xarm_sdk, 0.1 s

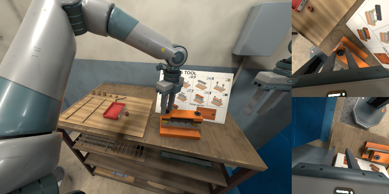R 590 -281 185, 0 0 -100, -29 96 0, 42. L 524 73 136, 0 0 -100, 87 -49 0, 40. Base. Head 22 33. Camera 138 34 464, 77 31 -55, 37 -93 0
right.set_servo_cartesian([590.4, -280.7, 184.6, -179.9, -0.2, -163.4])
right.set_gripper_position(279)
left.set_servo_cartesian([523.9, 73.5, 135.9, 180.0, 0.2, 60.6])
left.set_gripper_position(263)
base.move(0.0, 0.0, 0.0)
head.move(21.5, 33.4)

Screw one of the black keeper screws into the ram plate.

right.set_servo_cartesian([590.4, -280.6, 184.6, -179.9, -0.2, -163.4])
left.set_servo_cartesian([524.0, 74.0, 136.2, 180.1, 0.3, 86.8])
base.move(0.1, 0.1, 0.0)
head.move(21.3, 33.5)
